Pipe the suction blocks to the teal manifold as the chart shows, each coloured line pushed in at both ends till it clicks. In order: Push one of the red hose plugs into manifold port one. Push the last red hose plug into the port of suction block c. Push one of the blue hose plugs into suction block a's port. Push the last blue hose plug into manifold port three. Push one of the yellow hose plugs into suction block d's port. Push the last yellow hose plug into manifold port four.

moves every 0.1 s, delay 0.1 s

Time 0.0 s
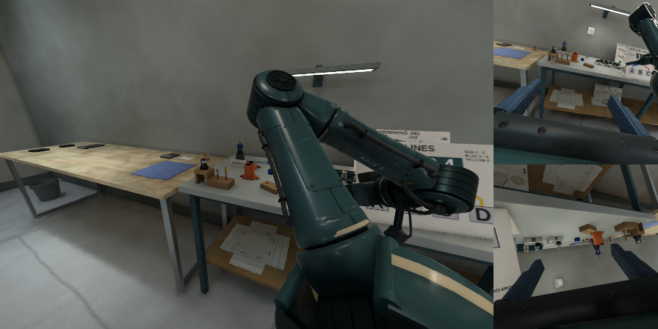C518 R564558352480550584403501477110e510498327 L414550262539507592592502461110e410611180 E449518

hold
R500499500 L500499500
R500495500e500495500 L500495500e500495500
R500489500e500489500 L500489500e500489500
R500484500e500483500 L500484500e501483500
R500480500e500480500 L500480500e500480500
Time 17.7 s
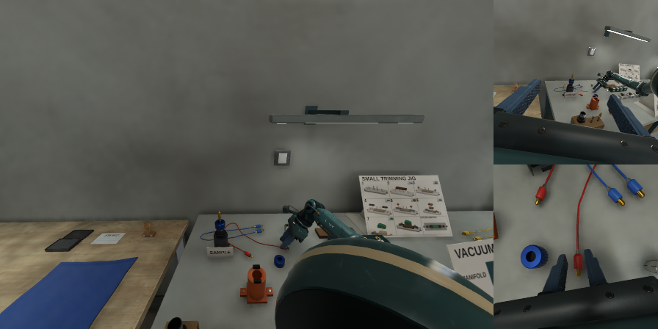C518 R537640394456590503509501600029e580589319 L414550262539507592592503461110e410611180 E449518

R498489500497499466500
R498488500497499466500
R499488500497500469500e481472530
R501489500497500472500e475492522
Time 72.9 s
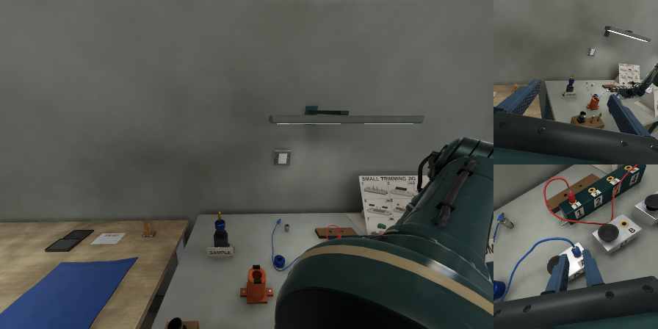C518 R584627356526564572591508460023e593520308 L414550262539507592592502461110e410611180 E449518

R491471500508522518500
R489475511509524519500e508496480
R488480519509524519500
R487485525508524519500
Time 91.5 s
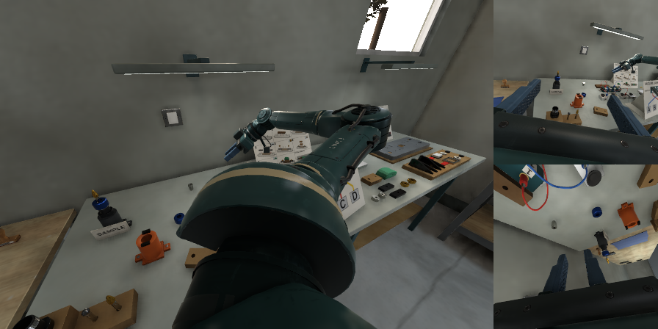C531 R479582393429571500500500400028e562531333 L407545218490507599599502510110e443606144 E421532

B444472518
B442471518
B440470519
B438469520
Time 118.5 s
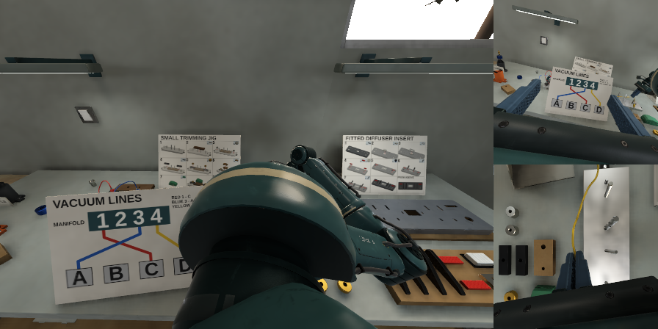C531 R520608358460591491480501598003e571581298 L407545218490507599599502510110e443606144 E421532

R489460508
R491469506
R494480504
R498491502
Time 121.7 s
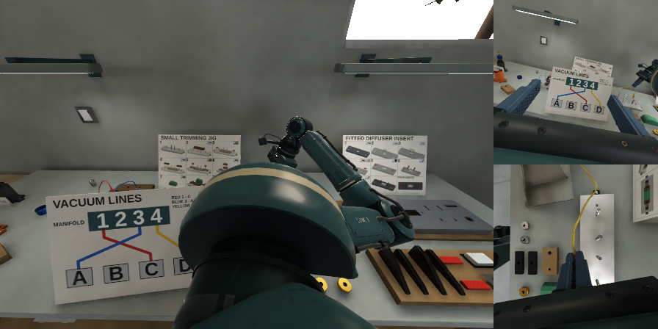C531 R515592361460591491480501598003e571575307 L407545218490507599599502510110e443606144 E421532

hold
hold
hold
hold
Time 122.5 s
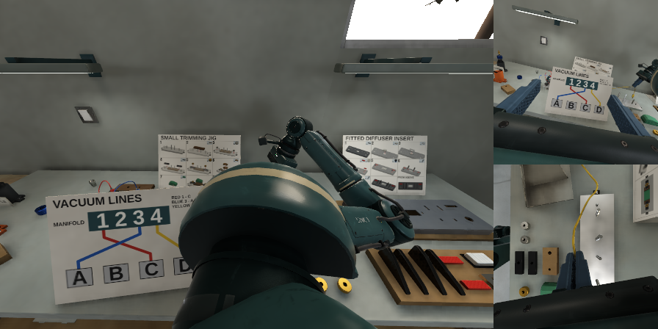C531 R515592361460591491480501598003e571575307 L407545218490507599599502510110e443606144 E421532

R499498505501498500500
R498496512501496500500
R496494522501493500500
R496492529501490499500
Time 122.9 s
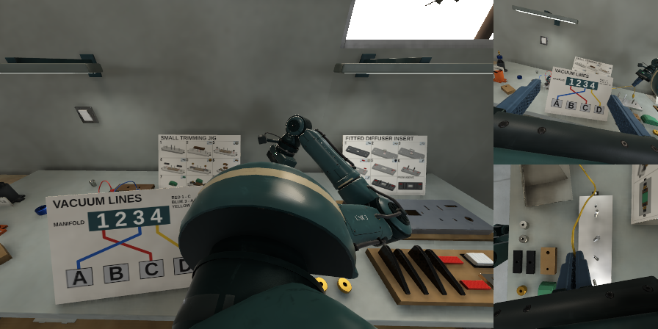C531 R515591364461591490476500597003e570573313 L407545218490507599599502510110e443606144 E421532

R495491533501488499500
R495492535501488499500
R496498535501490499500e482490532
R498504535501490499500e478499529
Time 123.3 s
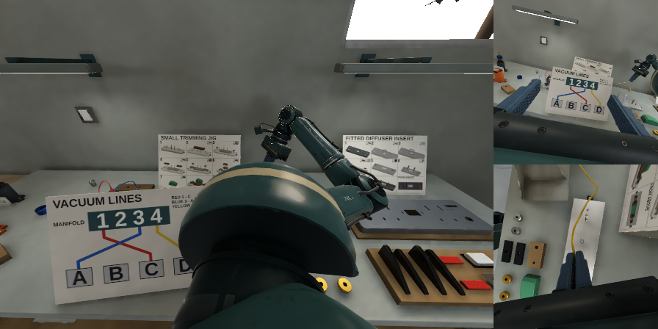C531 R513587379464592484460500592003e563567327 L407545218490507599599502510110e443606144 E421532

R500510535501491499500e478498527
R501514535501491499500
R501515534501492499500
R501516533501492499500e475497523
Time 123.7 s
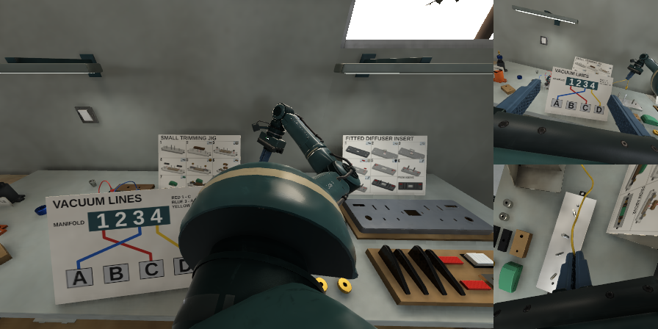C531 R513592393467592480448500585003e554564338 L407545218490507599599502510110e443606144 E421532

R502518529501493499500
R502520523501495500500
R504523514
R505525506501499500500
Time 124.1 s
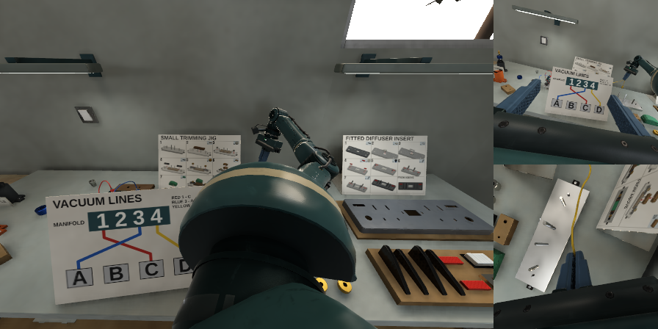C531 R513598404470593477441500580003e547564344 L407545218490507599599502510110e443606144 E421532

R505526503
R505526503
R503525502
R501522500
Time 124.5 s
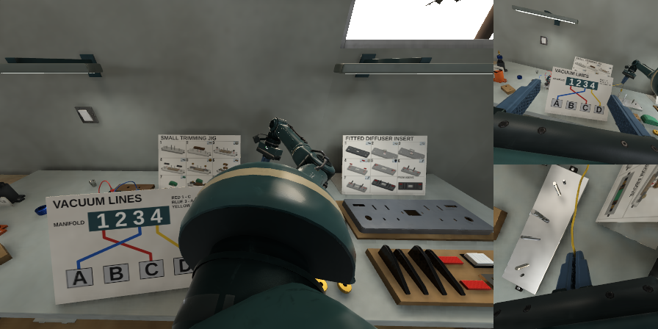C531 R515609406470593478440499580003e546566345 L407545218490507599599502510110e443606144 E421532

R497518497
R494515494
R492513492
R491513492
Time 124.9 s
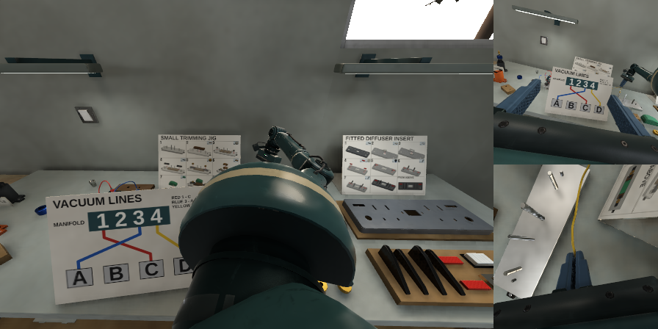C531 R514618405470593478440499580003e546571342 L407545218490507599599502510110e443606144 E421532

R490514492
R490514492
R491515492e503505496
R491516493
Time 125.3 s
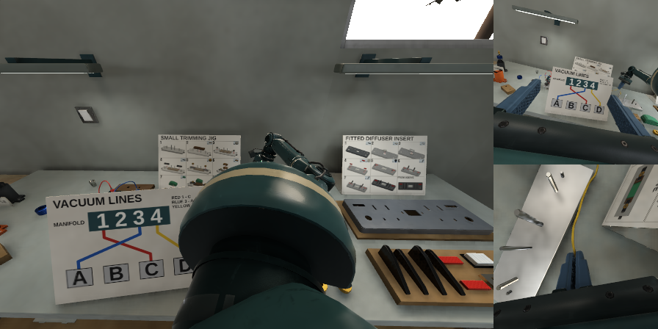C531 R510624401470593478440499580003e547574340 L407545218490507599599502510110e443606144 E421532

R492517494
R493518495
R494519496
R496519497
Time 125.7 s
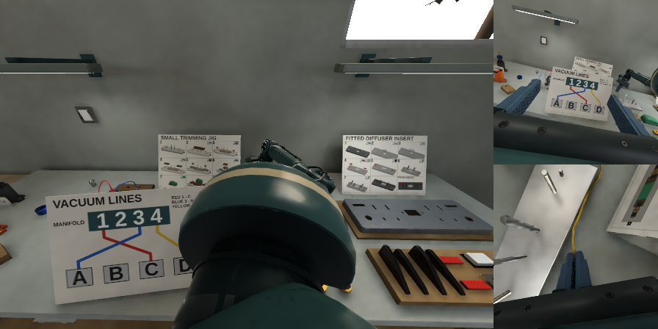C531 R507632399470593478440499580003e547577339 L407545218490507599599502510110e443606144 E421532

R498515498
R499510499
R499505499
hold
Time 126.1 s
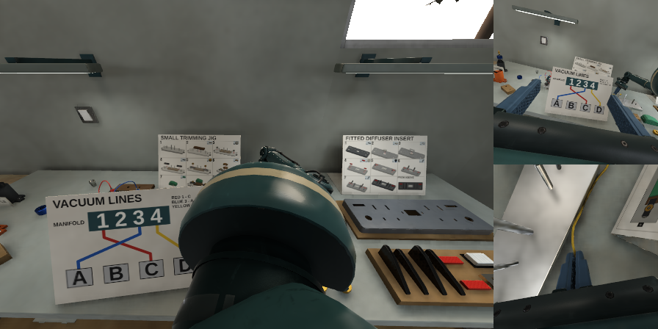C531 R505637398470593478440499580003e546579339 L407545218490507599599502510110e443606144 E421532

hold
hold
hold
hold
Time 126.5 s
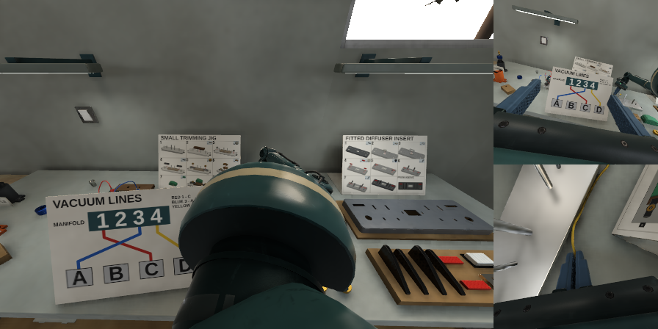C531 R505637398470593478440499580003e546579339 L407545218490507599599502510110e443606144 E421532

R500500501500500500525
hold
hold
R500499500
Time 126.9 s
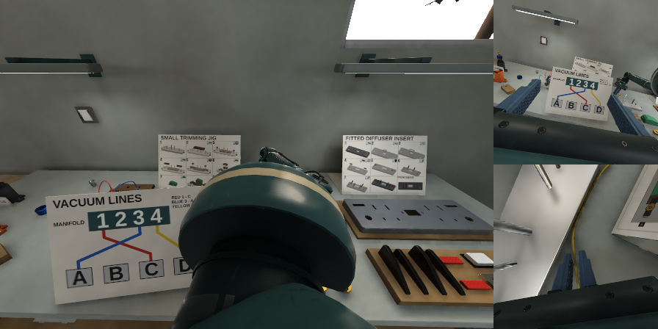C531 R505637398470593478440499580020e546579339 L407545218490507599599502510110e443606144 E421532

R500496500
R500492500
R500486500500500499500
R502481501501500498500
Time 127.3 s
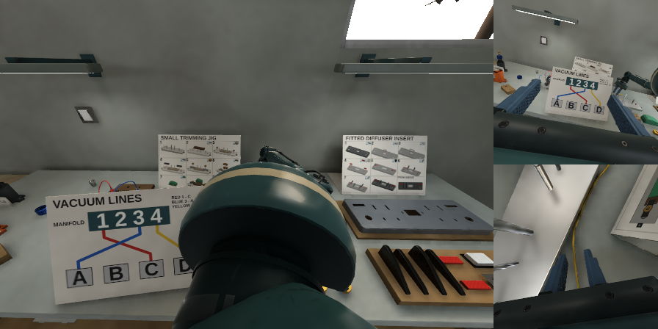C531 R505635398470593478440499580028e546578339 L407545218490507599599502510110e443606144 E421532

R504480503504500494500
R508483505507501490500
R511489507511501485500e507495497
R515494510514501481500e505499496
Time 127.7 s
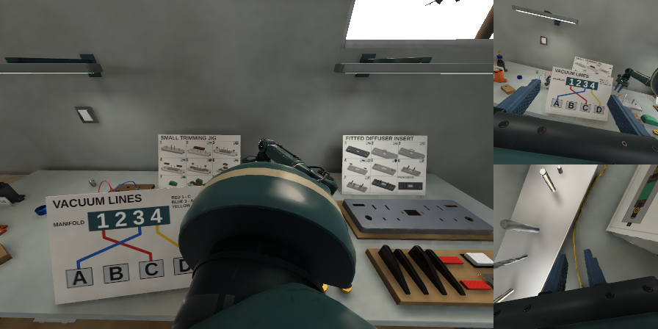C531 R508627400480597486440500580028e549575338 L407545218490507599599502510110e443606144 E421532

R516496511516501478500e502503497
R517496512516501476500e502502497
R517496512516501476500e500503498
R517495511516501477500e500500500
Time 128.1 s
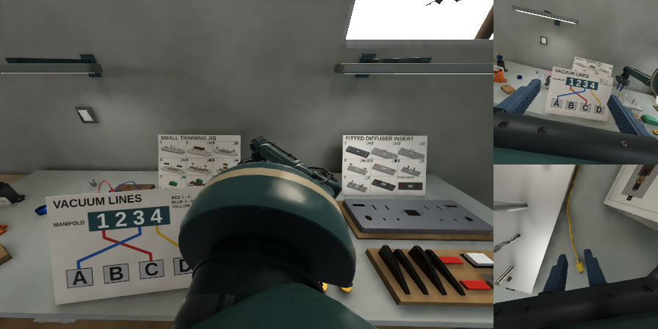C531 R515625404513599509441500581028e550576337 L407545218490507599599502510110e443606144 E421532

R516495510515501479500e498504499
R513495509513501482500e497504500
R509496506509501487500
R506497504506500491500
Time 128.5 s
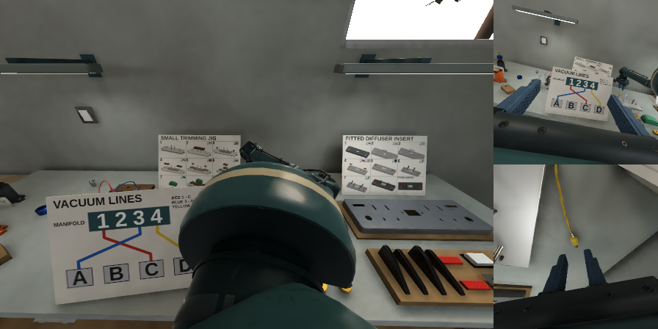C531 R520624408538589526443500582028e549577337 L407545218490507599599502510110e443606144 E421532

R503498502503500496500
hold
hold
R500501500500500500500
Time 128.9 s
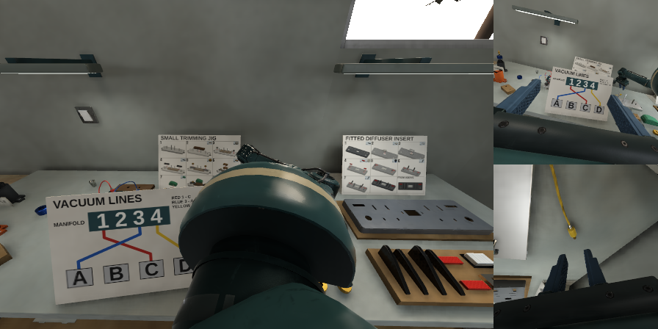C531 R522623409545584531443500582028e549576337 L407545218490507599599502510110e443606144 E421532

R501502500
R503506501501499498500
R506513503502499497500
R511523506504498495500e499512494
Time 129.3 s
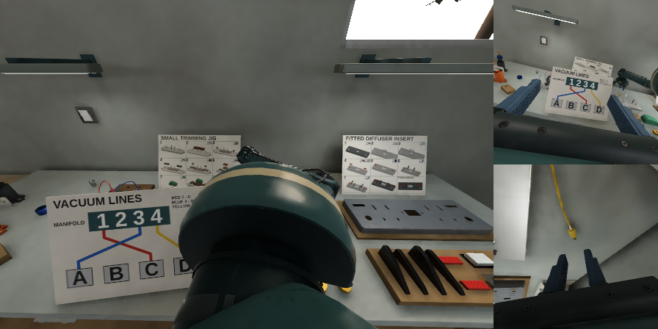C531 R523626410547582533442500582028e550576337 L407545218490507599599502510110e443606144 E421532

R513530507505496494500e498516492
R511530505504497495500
R507526503502498497500
R503521501
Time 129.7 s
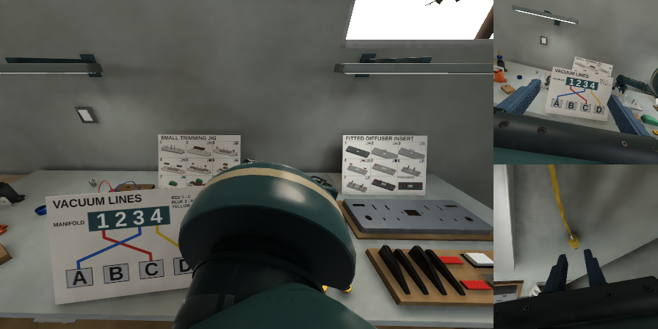C531 R528638412551577539439500579028e548582335 L407545218490507599599502510110e443606144 E421532

R501517500
R500512500501500500500
R500509500
R500507500
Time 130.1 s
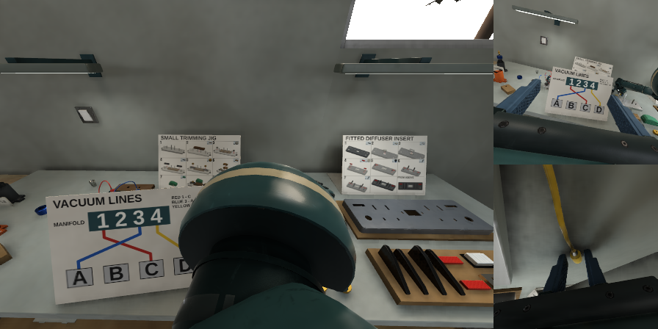C531 R528642413551576540439500579028e547584335 L407545218490507599599502510110e443606144 E421532

R500508500
hold
hold
R498505499498500502500
R496502499498500503472
